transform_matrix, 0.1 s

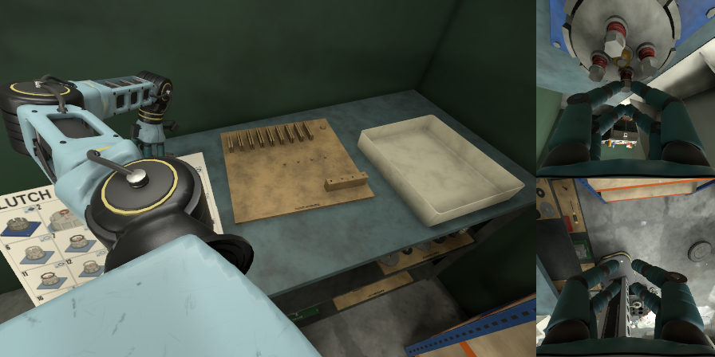R 434 -259 274, 0 0 -100, -30 -95 0, 15, tips 19 -16 131, 19 15 131, -19 16 131, -19 -16 131. L 56 684 121, -46 -17 -87, 35 -94 0, 8, tips 19 13 130, 19 -12 131, -19 -6 130, -19 5 130. Base. Head 58 49. Camera 92 68 639, 34 56 -75, 85 -52 0
right matrix: 0.955 -0.297 0.003 0.434 -0.297 -0.955 -0.003 -0.259 0.004 0.002 -1.000 0.274; gripper: 0.015; thumb: 0.019 -0.016 0.131; index: 0.019 0.015 0.131; middle: -0.019 0.016 0.131; ring: -0.019 -0.016 0.131
left matrix: 0.818 0.349 -0.457 0.056 0.307 -0.937 -0.166 0.684 -0.486 -0.005 -0.874 0.121; gripper: 0.008; thumb: 0.019 0.013 0.130; index: 0.019 -0.012 0.131; middle: -0.019 -0.006 0.130; ring: -0.019 0.005 0.130
base: 0.000 0.000 0.000
head: 1.020 0.850

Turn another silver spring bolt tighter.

right matrix: 0.955 -0.297 0.003 0.434 -0.297 -0.955 -0.002 -0.258 0.003 0.001 -1.000 0.274; thumb: 0.019 -0.016 0.130; ring: -0.019 -0.015 0.130
left matrix: 0.862 0.180 -0.474 0.056 0.157 -0.984 -0.089 0.686 -0.482 0.002 -0.876 0.120; gripper: 0.000; thumb: 0.018 0.003 0.126; index: 0.019 0.007 0.122; middle: -0.019 0.012 0.120; ring: -0.019 -0.013 0.120
head: 1.019 0.850
